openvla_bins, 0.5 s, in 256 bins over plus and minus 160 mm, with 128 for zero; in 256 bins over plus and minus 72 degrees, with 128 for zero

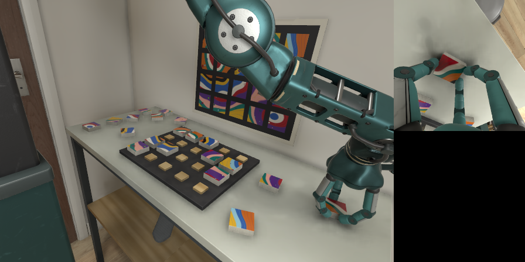R 308 179 463, -6 91 41, -47 34 -82, 43, tips 0 -54 152, 15 9 152, -15 9 151. Base. Camera 1194, 6 -91 -41

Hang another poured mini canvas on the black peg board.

129 119 124 128 128 128 48 128 128 128 129 129 128 127 128 128 128 128 128
